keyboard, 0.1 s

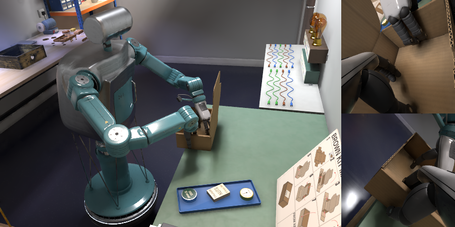R 28 793 1016, -2 100 -7, 27 7 96, 12, tips 16 31 123, 21 58 124, 4 58 122. L 97 804 1132, 0 100 0, -43 1 90, 65, tips 15 -6 125, 21 -87 125, 4 -87 125. Base. Camera 1582, -4 52 85, 100 8 0

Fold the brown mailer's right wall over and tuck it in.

R> d1 r16 s1 i1 z20 index -1 4 0 middle 0 1 1 L> z7
